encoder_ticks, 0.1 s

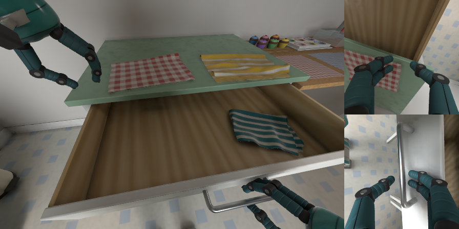R joints 17 69 -94 131 -48 -53 117, 186 -205 710, 63 34 -70, 74 1 67, 28, tips 0 -24 145, 12 22 146, -12 21 146. L joints 102 62 -107 113 87 -47 -5, 449 155 902, 18 -17 -97, -22 96 -20, 35, tips 0 27 146, 12 -26 147, -12 -26 147. Torso joints 488. Base. Head -9 49. Camera 185 -12 1042, 65 -10 -75, -15 -99 0
2237,2838,975,3536,1501,1446,3374,28,0,-24,145,12,22,146,-12,21,146,3205,2752,826,3330,3042,1508,1992,35,0,27,146,12,-26,147,-12,-26,147,488,0,0,2048,1949,2601

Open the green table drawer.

2237,2839,975,3539,1502,1445,3373,30,0,-24,145,12,23,146,-12,23,147,3205,2752,826,3329,3042,1508,1992,35,0,27,146,12,-26,147,-12,-25,147,488,0,0,2048,1950,2600
